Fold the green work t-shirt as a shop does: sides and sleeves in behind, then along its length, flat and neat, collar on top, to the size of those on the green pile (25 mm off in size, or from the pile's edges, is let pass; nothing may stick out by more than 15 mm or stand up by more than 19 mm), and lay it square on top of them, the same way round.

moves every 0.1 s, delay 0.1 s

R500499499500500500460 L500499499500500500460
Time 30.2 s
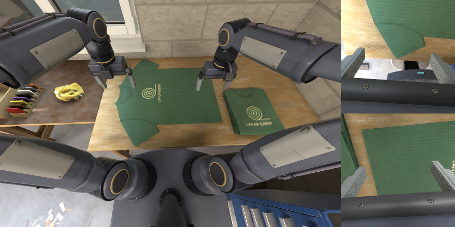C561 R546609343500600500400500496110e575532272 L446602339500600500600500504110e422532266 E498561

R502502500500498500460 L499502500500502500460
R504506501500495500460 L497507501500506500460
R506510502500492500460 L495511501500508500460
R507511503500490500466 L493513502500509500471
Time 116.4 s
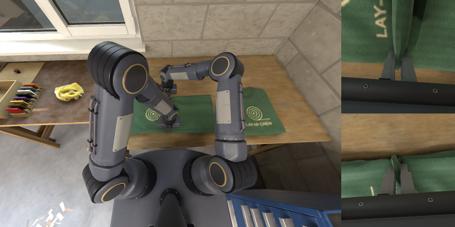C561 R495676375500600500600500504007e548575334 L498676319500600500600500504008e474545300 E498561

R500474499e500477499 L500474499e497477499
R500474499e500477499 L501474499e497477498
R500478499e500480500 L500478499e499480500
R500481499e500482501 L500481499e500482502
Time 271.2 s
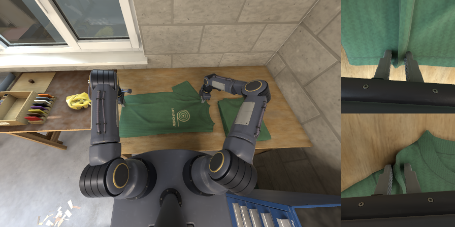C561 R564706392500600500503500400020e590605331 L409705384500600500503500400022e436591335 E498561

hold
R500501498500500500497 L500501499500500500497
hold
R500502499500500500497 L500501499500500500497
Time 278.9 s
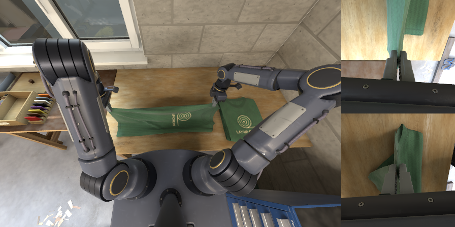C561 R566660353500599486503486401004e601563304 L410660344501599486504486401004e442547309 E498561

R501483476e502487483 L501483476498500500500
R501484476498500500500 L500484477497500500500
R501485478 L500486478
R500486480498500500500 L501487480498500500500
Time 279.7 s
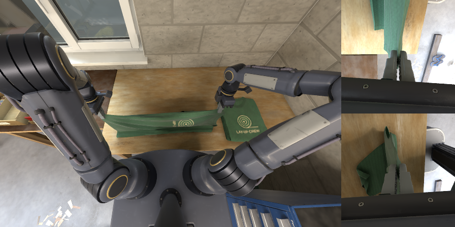C561 R567648335500598481503481402004e600551288 L410648326501598481504481402004e442536292 E498561

R500493487 L500493487
R500494489499500500500 L500494489499500500500
R500496493 L500496493
hold
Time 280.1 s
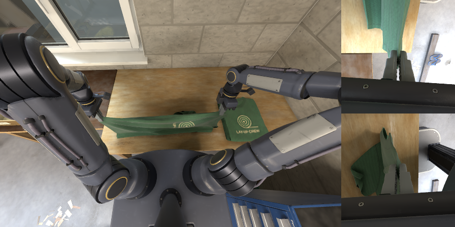C561 R567646330500598479503479402004e598548284 L410646322501598480504480402004e442534287 E498561

hold
hold
hold
hold
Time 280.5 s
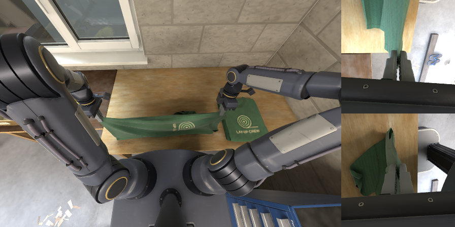C561 R567646330500598479503479402004e598547283 L410646321501598480504480402004e442534286 E498561

hold
hold
hold
hold
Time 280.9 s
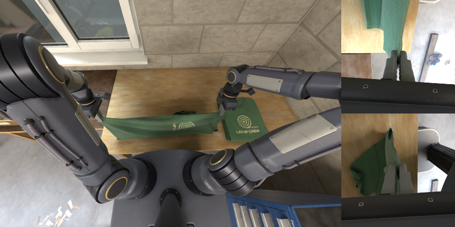C561 R567646330500598479503479402004e598547283 L410646321501598480504480402004e442534287 E498561

hold
hold
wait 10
R500495502501500500500 L499495502501500500500
R501490505502500500500 L499490505502500500500
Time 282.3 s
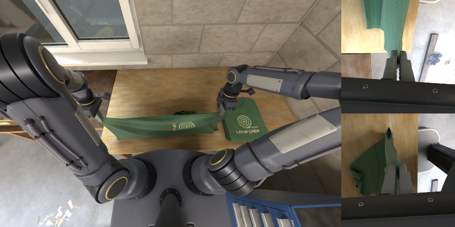C561 R567646330500598479503479402004e598547283 L410646321501598480504480402004e442534287 E498561

R501486507503500500500 L498487507503500500500
R501485508504500500500 L498485508503500500500
R501484510504500500500 L498483510504501500500
R501482511504500500500 L498483512504501500500
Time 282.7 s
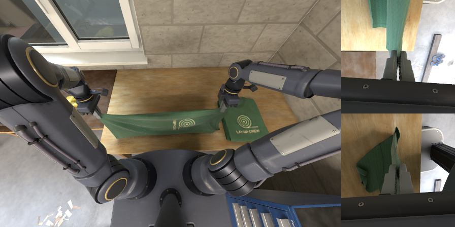C561 R567640333500599483503483401004e596545281 L410640325501599484504484401004e441532283 E498561

R500480513505500500500 L498481513505500501500
R500480514506500500500 L498480514506500501500e500497490
R500479515506500500500 L498479515506500500500
R500478516506500500500 L499478517506500500500
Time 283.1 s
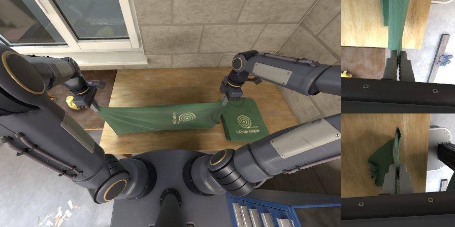C561 R567632339500600491503491400004e594543278 L409632331500600491503491400004e440531278 E498561

R500476518507500500500 L498476519507500500500
R500476519508500500500 L498476520508500500500
R500475520508500500500 L498475520508500501500
R500474521509500500500 L499474522508500501500
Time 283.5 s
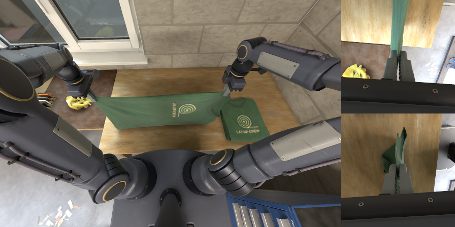C561 R567623347500600501503501400004e592541276 L409622339500600501503501400004e438530274 E498561

R500474522509500500500 L499474523509500500500
R499475523509500500500e502501501 L498475524509500500500e501499499
R499475524510500500500 L498475525509500501500e503500501
R501475524510500500500 L499475525509500501500e502500502
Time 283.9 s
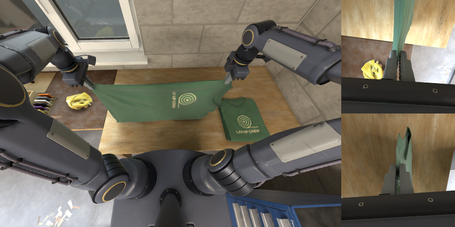C561 R567611358499599514503514401004e591541276 L408611350500599514503514401004e437530272 E498561

R500475524509500500500 L499475525510500500500e501500503
R499476524509500500500 L498476525510500500500
R499478524509500500500 L498477526509500501500
R499478524509500500500 L498478525509500501500
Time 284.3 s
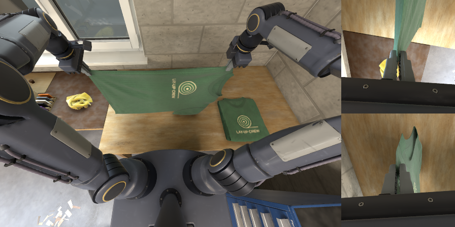C561 R567601369499596527503527404004e592541278 L408601361499596527503527404004e438530274 E498561

R500479524509500500500 L498479525509500500500
R500480524509500500500 L498480525509500500500
R500481523508500500500 L499481525508500501500
R499481523508500500500 L499482524508500501500
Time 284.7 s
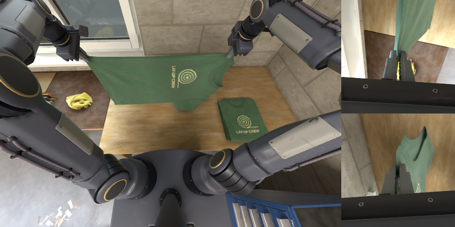C561 R567592380499592539503539408004e592543282 L407592373499592539503539408004e438531277 E498561

R499483522508500501500 L498483523507500500500
R499484521507500500500 L498484522507500500500e504505514
R499485520507500500500 L499485521507499500500
R500486519507501500500 L499486519507500500500
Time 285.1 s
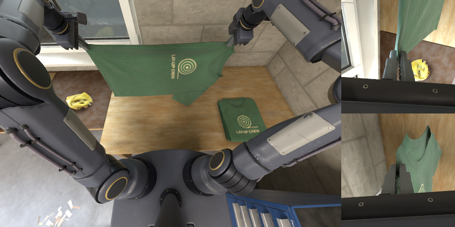C561 R566585390498587548503548413004e592545287 L407585384499587549503549413004e439533283 E498561

R500487517506501500500 L498487517506500501500
R499489514505500500500 L499489515505500501500
R500490513505500500500 L499490514504500500500
R500492511504500500500 L499491511504500500500
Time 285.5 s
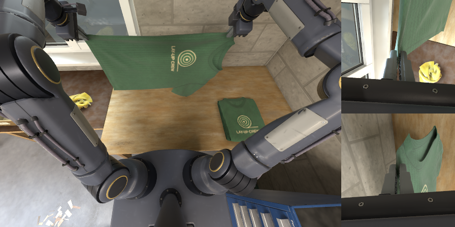C561 R566580397498584555502555416004e591546292 L407580391498583555503555417004e440534287 E498561

R499495505 L499495506
R500497500
hold
hold
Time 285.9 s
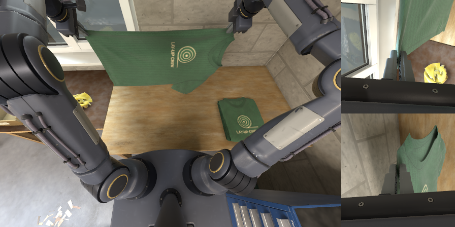C561 R566578401498581558502558419004e590547294 L407578395498581558502558419004e439535289 E498561

hold
hold
hold
hold
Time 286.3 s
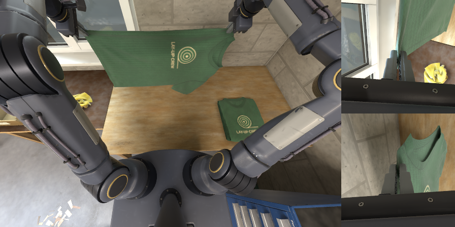C561 R566578401498581558502558419004e590547294 L407578395498581558502558419004e439535289 E498561

hold
hold
hold
hold
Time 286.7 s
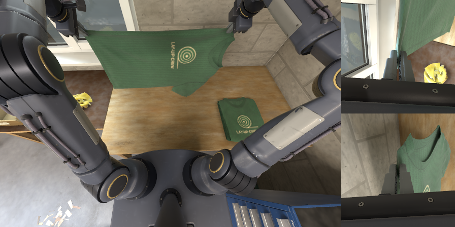C561 R566578401498581558502558419004e590547294 L407578395498581558502558419004e439535289 E498561

hold
hold
hold
hold
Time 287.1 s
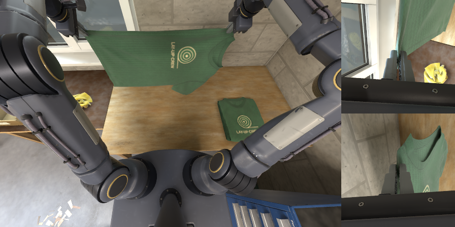C561 R566578401498581558502558419004e590547294 L407578395498581558502558419004e439535289 E498561

hold
hold
hold
hold
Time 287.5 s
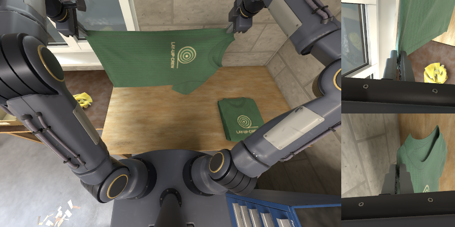C561 R566578401498581558502558419004e590547294 L407578395498581558502558419004e439535289 E498561

hold
hold
hold
hold
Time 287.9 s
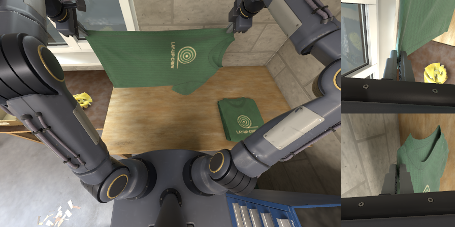C561 R566578401498581558502558419004e590547294 L407578395498581558502558419004e439535289 E498561

hold
hold
hold
hold
hold
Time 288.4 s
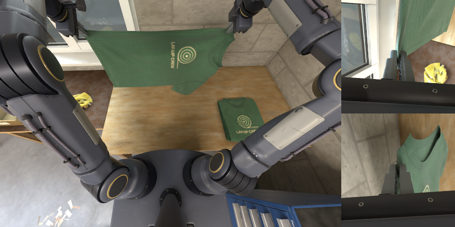C561 R566578401498581558502558419004e590547294 L407578395498581558502558419004e439535289 E498561

hold
R500504495 L500504495
R500509491499500500500 L500509492499500500500
R501511489498500500500 L500511489
R501511489498500500500e505500495 L500512488498499500500
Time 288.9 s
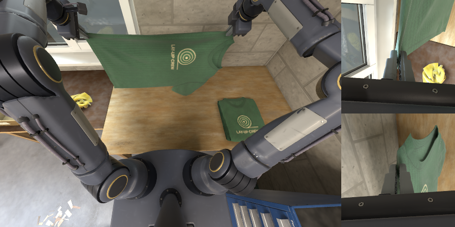C561 R566580399498582557502557418004e591546292 L407580393498582558502558418004e439535288 E498561

R501513486498500499500e505500493 L500512486497499500500
R501513485497500499500 L500512485497500500500
R500512483496500500500 L500513483497500500500
R500512481496500500500 L500513481496500500500
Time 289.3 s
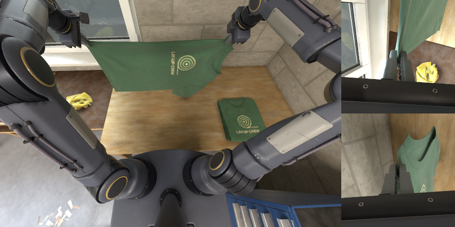C561 R566586394498584554503554416004e592546288 L407586388498584554503554416004e439533284 E498561

R501514480496500500500 L500514480495500500500e502497494
R501515480495500500500 L501514480495500500500e502497494
R501516479494500500500 L501515479494500500500e500498493
R501516478494500499500 L500516479494500500500e499498494
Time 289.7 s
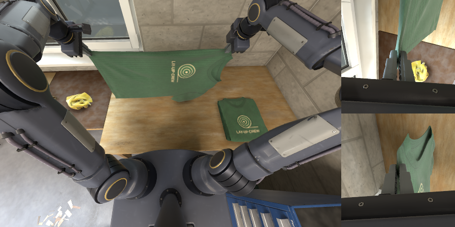C561 R566593385498588548503548412004e593544284 L407593379498588548503548412004e439532280 E498561

R501516478494500499500 L500517479494500500500e500498495
R501517478494500500500 L500518478494500500500e500498495
R501518478493500500500 L500518478494500500500
R501518478493500499500 L500519478493500500500
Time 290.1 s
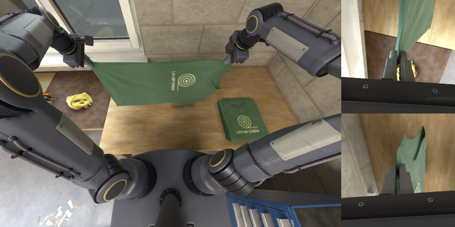C561 R567600377498591540503540409004e593542279 L408600372498591541503541409004e438531277 E498561

R501518478493500499500 L501519478492500499500
R501519477493500500500 L501519477492500499500
R501520477492500500500 L500519476493500500500
R501519477492500500500 L500519476493500500500
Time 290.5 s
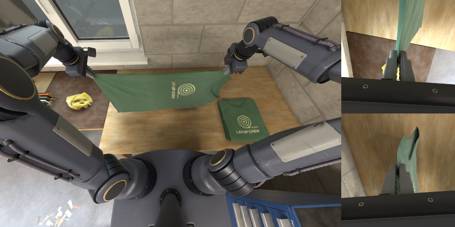C561 R567609368499595530503530405004e592541276 L408609362499595530503530405004e438530275 E498561

R501519477493500500500 L501519478493500500500
R501519477493500499500 L501519477493500500500e504500502
R501519477493500499500 L500519477493500500500
R501518477493500500500 L500519477493500500500
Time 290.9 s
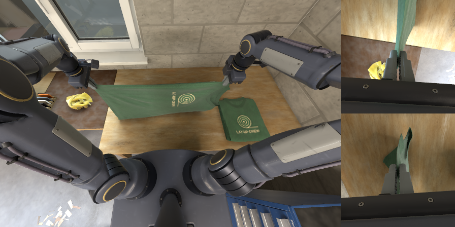C561 R567619357499598518503518402004e592540275 L408619351500598519503519402004e438530274 E498561

R501518478493500500500 L500519478493500500500
R501518478493500499500 L501518478493500500500
R500518478493500499500 L501517479493500500500
R500517478494500500500 L500517479493500500500
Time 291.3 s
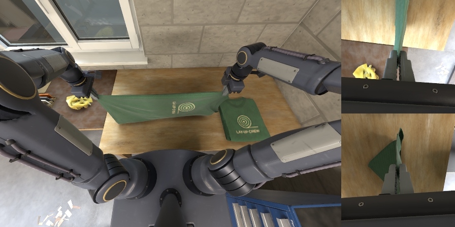C561 R568627348500600508503508400004e592540274 L409627342500600509503509400004e438530275 E498561

R501516480494500500500 L500517479494500500500
R501516481494500500500e506505503 L501516480494500500500
R501516481494500500500 L501515481494499500500
R501514482494500499500 L500514483494500500500e505502509
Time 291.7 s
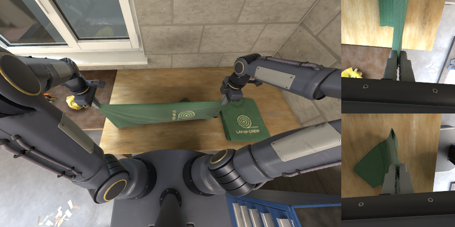C561 R568635340499600499503499400004e593541274 L409635334500600499503499400003e439531277 E498561

R500513483495500499500 L500514483495500500500e504502509
R501513484495500500500 L500513484496500500500e503502508
R501512485495500500500 L500512485496500500500
R500510486496500500500 L500511486496500500500
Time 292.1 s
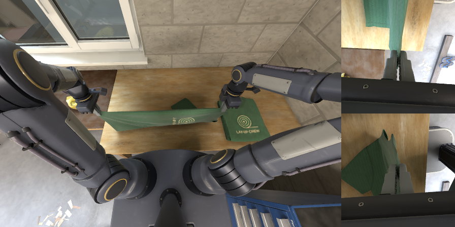C561 R568640333500600492503492400004e595543276 L409640328500600493503493400003e440532281 E498561

R500509487497500500500 L500510487496500500500
R501508489497500499500 L500508489496500500500
R500505493 L500504494
R500501497499500500500 L500501497
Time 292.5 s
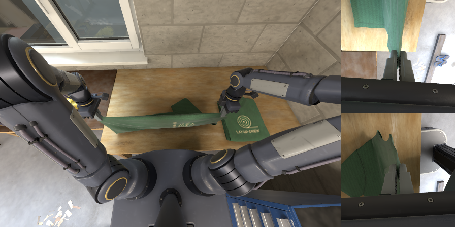C561 R568645328501599486503486401004e596543277 L409645322500599486503486401003e441533284 E498561

R500499499
hold
hold
hold
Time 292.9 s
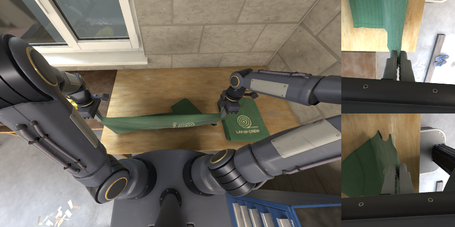C561 R568646328500599486503486401004e596544277 L409645322500599486503486401003e441533284 E498561

hold
R500499500
hold
hold
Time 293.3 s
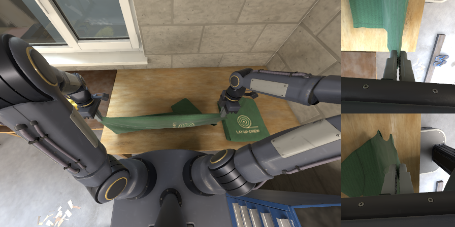C561 R568645328500599486503486401004e596544277 L409645322500599486503486401003e441533284 E498561

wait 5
R500496497 L500496499
R500493496 L500493498
R501490495 L499490497
R501489494 L499489497
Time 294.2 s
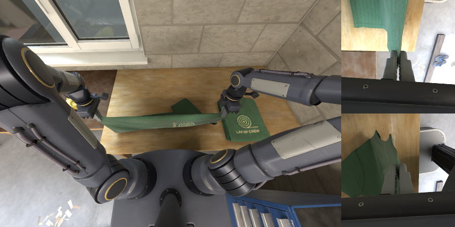C561 R568644327500599486503486401004e595543276 L409644322500599486503486401003e440532282 E498561

R500488494 L500488497
R500486494 L500487497
R500486493 L499486497
R500486493 L499486497e499497489
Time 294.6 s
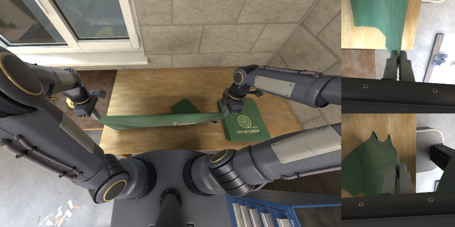C561 R568638325500599486503486401004e591539271 L409638321500599486503486401003e439531277 E498561

R500486493 L500486497e499498489
R501485493 L500485497e497498487
R501485493 L500485497e496498487
R500486493 L500487497e496498488
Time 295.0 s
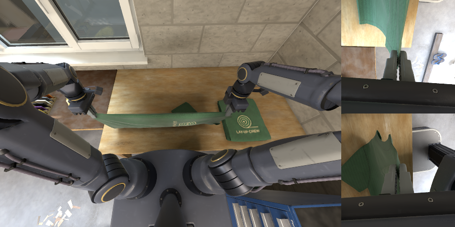C561 R568632322500599486503486401004e585536265 L409632320500599486503486401003e438529271 E498561

R500487494 L499488497e496499490
R500489495 L499489497e496499490
R500490495 L500490497e496499491
R501492495 L500492498e496499493
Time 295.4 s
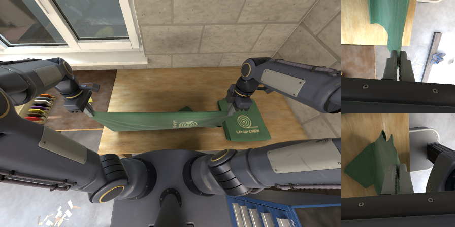C561 R568627320500599486503486401004e580533261 L409627320500599486503486401003e436529266 E498561

R501495496 L500495498e498500496
Le500500499
L500499499
hold
hold
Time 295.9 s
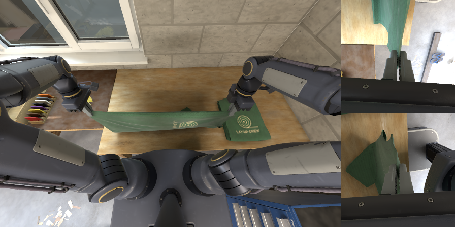C561 R568625320500599486503486401004e577532259 L409625319500599486503486401003e435529264 E498561

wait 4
R500499499
hold
R501503499 L500503496
R501507500500499500500 L501506492500499500500
R501509501 L501508490
R501509502499499500500 L501509490499499500500
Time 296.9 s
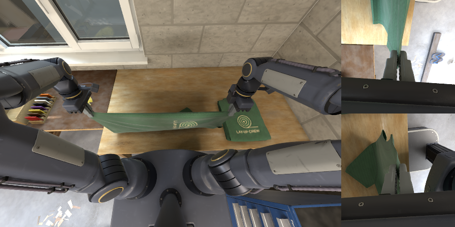C561 R569627320500599486504486401004e579532260 L410627318500599486504486401003e434529263 E498561

R501510502499498499500 L501511491499498500500
R502511503 L502511493499498500500
R501511504499499500500 L501511494
R501512505499498500500 L501512495499499500500
